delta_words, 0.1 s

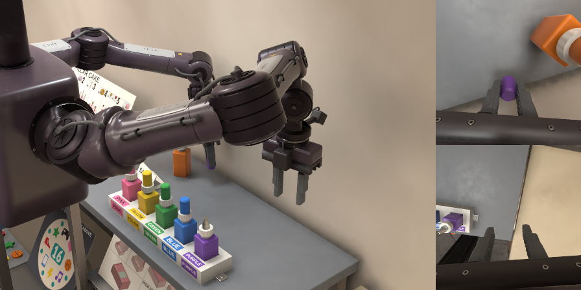R 143 673 1082, 0 100 0, 79 0 -61, 42. L -23 852 1552, 10 99 3, -22 0 98, 22. Base. Camera 920, 0 46 89, 100 0 0

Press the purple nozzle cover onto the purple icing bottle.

R right 0 L up 11 near 1 tipaway 0 close 8 B500500500
